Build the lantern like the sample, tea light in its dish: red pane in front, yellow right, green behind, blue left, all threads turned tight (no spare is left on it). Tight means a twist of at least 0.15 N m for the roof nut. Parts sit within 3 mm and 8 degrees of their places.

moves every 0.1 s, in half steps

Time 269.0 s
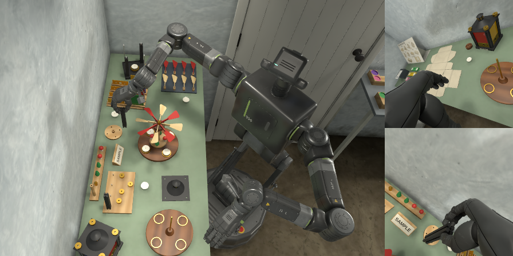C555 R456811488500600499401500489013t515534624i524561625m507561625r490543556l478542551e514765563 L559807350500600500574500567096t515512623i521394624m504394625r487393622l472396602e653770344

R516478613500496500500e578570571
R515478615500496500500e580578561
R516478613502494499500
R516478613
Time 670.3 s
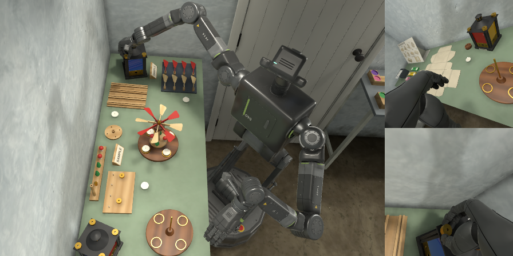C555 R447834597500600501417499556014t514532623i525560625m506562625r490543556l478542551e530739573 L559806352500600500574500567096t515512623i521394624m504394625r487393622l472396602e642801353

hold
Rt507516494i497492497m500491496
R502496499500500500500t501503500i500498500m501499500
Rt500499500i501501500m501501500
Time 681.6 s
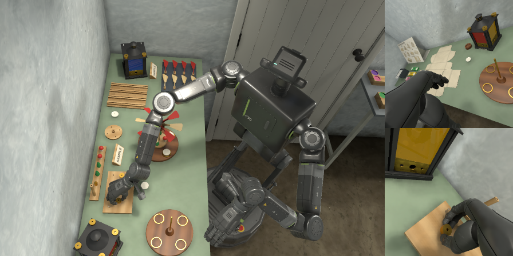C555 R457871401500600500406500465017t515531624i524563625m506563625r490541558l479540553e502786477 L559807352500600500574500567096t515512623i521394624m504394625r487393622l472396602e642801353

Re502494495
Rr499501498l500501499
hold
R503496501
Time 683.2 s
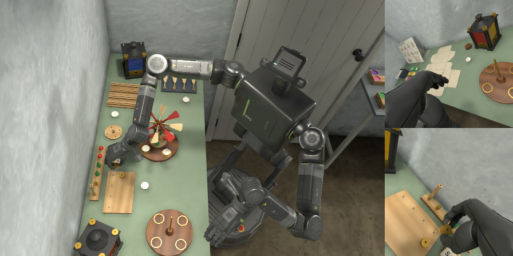C555 R453845436500600500404500471017t515531624i524563625m506563625r490543556l478542551e493766512 L559807352500600500574500567096t515512623i521394624m504394625r487393622l472396602e642801353

R488478620500506500500
R489478617500506500500
R489480617500506500500
R487480618502508499500
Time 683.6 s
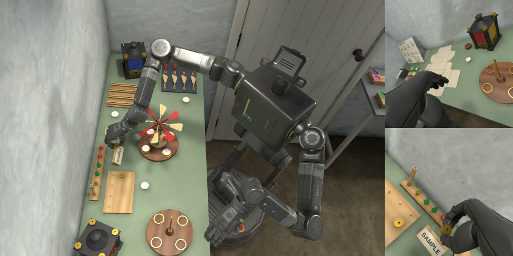C555 R450841460499600500403499476017t515531624i524563625m506563625r490543556l478542551e497764534 L559807352500600500574500567096t515512623i521394624m504394625r487393622l472396602e642801354

R489480617502508499500
R491478616500506500500
R494478617500506500500
R496478618500506500500
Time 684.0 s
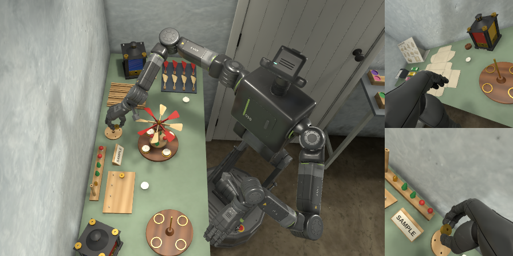C555 R448838484500600500402500481017t515532624i524563625m506563625r490543556l478542551e506766554 L559807352500600500574500567096t515512623i521394624m504394625r487393622l472396602e642801354

R497478615500506500500
R499478619500508500500
R503478617500508500500
R504478614502506499500e573528562
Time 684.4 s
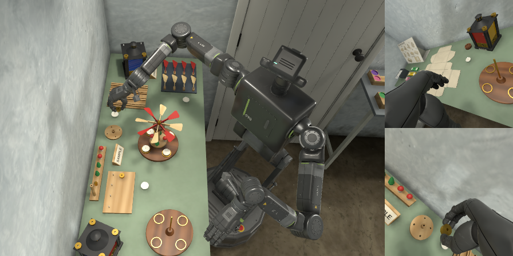C555 R448834508500600500401500485017t515532624i524563625m506563625r490543556l478542551e519769570 L559807352500600500574500567096t515512623i521394624m504394625r487393622l472396602e642801354

R504478616502506499500
R507480617500506500500
R510480618500506500500
R511478615500506500500
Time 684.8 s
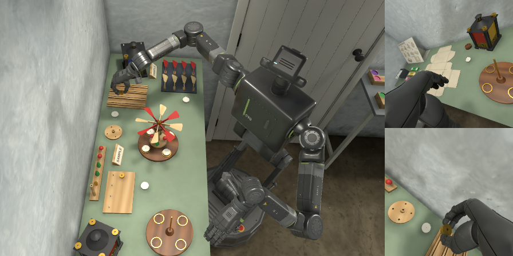C555 R449830532500600500401500489017t515532624i524563625m506563625r490543556l478542551e534775581 L559806352500600500574500567096t515512623i521394624m504394625r487393622l472396602e642801353

R511478615502508499500e567524531
R513480616502508499500e562522525
R515480615500506500500e557518521
R518478616500506500500e554510518
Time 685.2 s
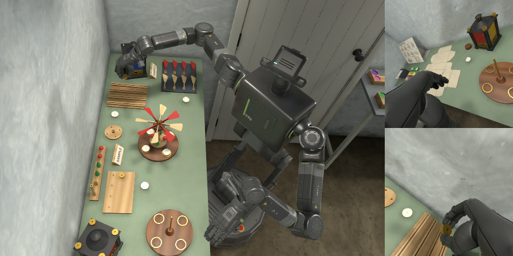C555 R451826556500600499400500494017t515532624i524563625m506563625r490543556l478542551e547779587 L559806352500600500574500567096t515512623i521394624m504394625r487393622l472396602e642801353

R520478615500506500500e549514513
R521478613502506499500
R521478613503508501500
R521480610503508501500
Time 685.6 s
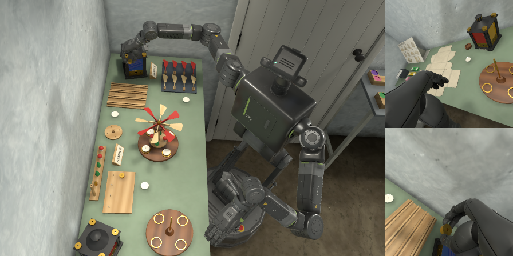C555 R455822579500600500400500499017t515532624i524563625m506563625r490543556l478542551e556781589 L559806352500600500574500567096t515512623i521394624m504394625r487393622l472396602e642801353

R522480612500506500500e522506504
R522478612500506500500e513504503
R521480614500506500500e507502501
R521482614502508499500e497498499
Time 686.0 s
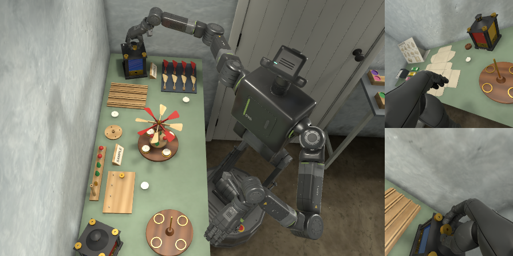C555 R460819603500600499400500503017t515532624i524563625m506563625r490543556l478542551e559781590 L559806352500600500574500567096t515512623i521394624m504394625r487393622l472396602e642801353

R522490612502508499500
R521500610501508502500
R519524596500506500500
R514544578502504499500
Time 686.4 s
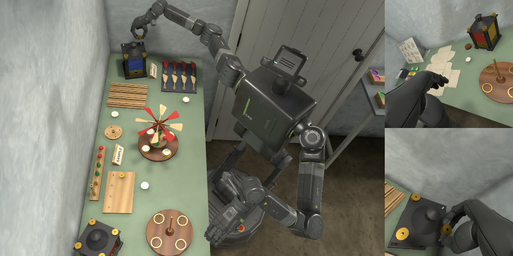C555 R464821624500600499400500508017t515532624i524563625m506563625r490543556l478542551e557781589 L559806353500600500574500567096t515512623i521394624m504394625r487393622l472396602e642801354

R509550545
R505544520
R501524502
R501508497
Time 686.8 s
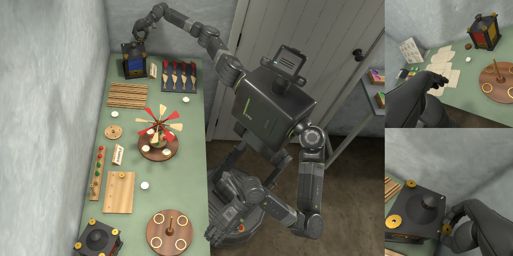C555 R465829629500600500400500508017t515532624i524563625m506563625r490543556l478542551e554784588 L559806353500600500574500567096t515512623i521394624m504394625r487393622l472396602e642801353

hold
hold
hold
Rt502512497i498493498m500494497
hold
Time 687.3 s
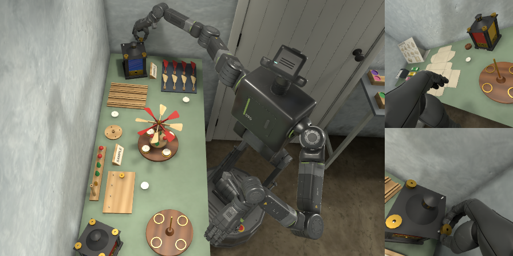C555 R465829629500600500400500509017t516531624i524563625m506563625r490543556l478542551e554784588 L559806353500600500574500567096t515512623i521394624m504394625r487393622l472396602e642801354

R499496494
R498496492
hold
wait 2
R501500497
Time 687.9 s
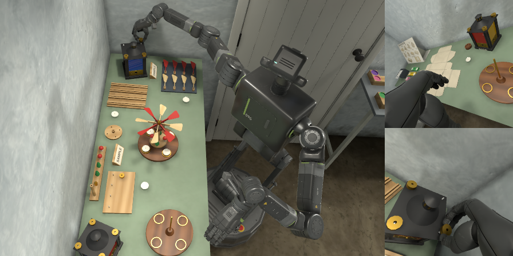C555 R464829628500600500400500509017t516531625i524563625m506563624r490543556l478542551e554784588 L559806352500600500574500567096t515512623i521394624m504394625r487393622l472396602e642801354

R502502495
R502506495
R502506495
R500504496
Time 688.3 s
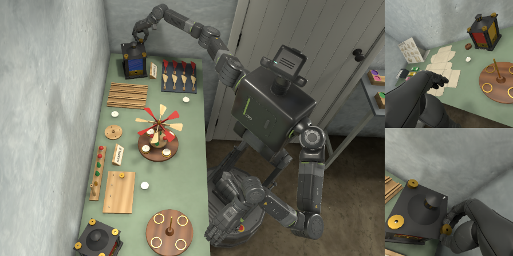C555 R465831628500600500400500509017t516531625i524563625m506563624r490543556l478542551e555785588 L559806352500600500574500567096t515512623i521394624m504394625r487393622l472396602e642801354

R500504496t500512496m500496498
R500504496
R501504497
R499502498
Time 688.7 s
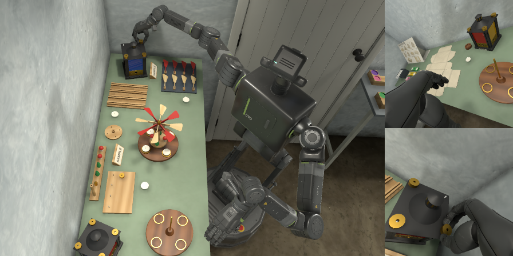C555 R465832628500600500400500508017t516531624i524563625m506563624r490543556l478542551e555785588 L559806352500600500574500567096t515512623i521394624m504394625r487393622l472396602e642801354

R499500498
R501500497
R501502497
hold
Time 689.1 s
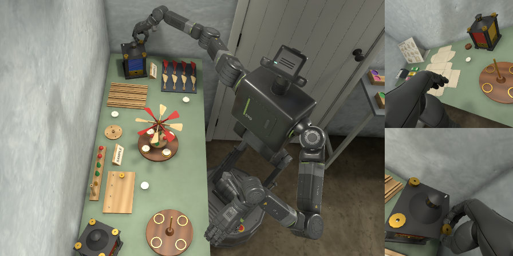C555 R465833628500600500400500508017t516531624i524563625m506563624r490543556l478542551e555786588 L559806352500600500574500567096t515512623i521394624m504394625r487393622l472396602e642801354

R501496497
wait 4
Rt499512497m500495499
R499496498500506500500t499514496i499491498
R499496498500530500500t500518495i499490497m500493498
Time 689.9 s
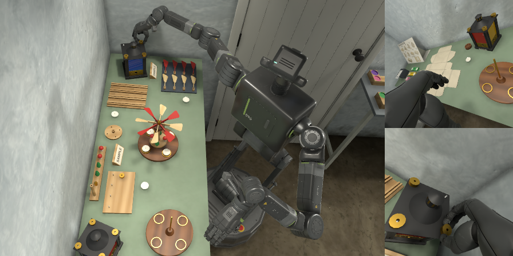C555 R465833628500600500400500510017t515531624i524563625m506563625r490543556l478542551e555786588 L559806352500600500574500567096t515512623i521394624m504394625r487393622l472396602e642801354

R499496498500556500500
R499496498501570502500t501516495i498492497
R499498498501576502500t501513496i498493498m500495498
R498498496500580500500t501510497i499495498m500496498e492482502
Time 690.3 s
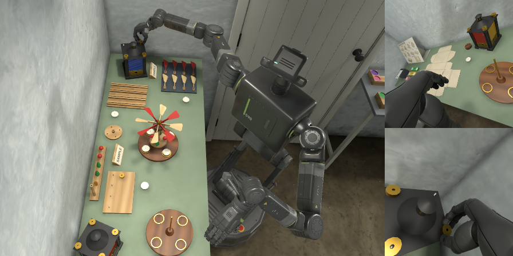C555 R464833627500600500414500551017t514531625i524563625m506563625r490543556l478542551e560782590 L559806352500600500574500567096t515512623i521394624m504394625r487393622l472396602e642801354

R498498496499586498500t501508498i499495499m500497499
R498498496500598500500
R498498496502608499500t502509498
R498498496502614499500
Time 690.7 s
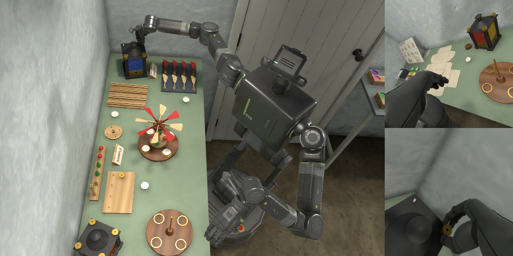C555 R464833627500600500463500593018t514531625i524563626m507563625r490543556l478542551e551779588 L559806353500600500574500567096t515512623i521394624m504394625r487393622l472396602e642801354

R498498496500610500500t502507498i499496499m500497499
R498498496500602500500t501502500i500499500m500499500
R500500496499592498500t500499500i500501500m500501500
R500498496500558500500t500499500i500502500
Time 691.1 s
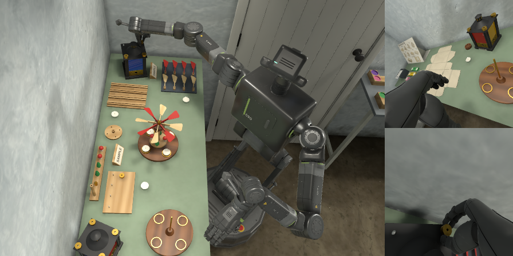C555 R464833627501600500533500594019t513530625i524564626m507564625r490543556l478542551e531774579 L559806352500600500574500567096t515512623i521394624m504394625r487393622l472396602e642801354

R500496496500494500500t500498500i500502500m500502500
R504496498500440500500t500497500i500502500m500502500
R504494500501408502500t500496500i500504500m500503500
R504494500501392502500
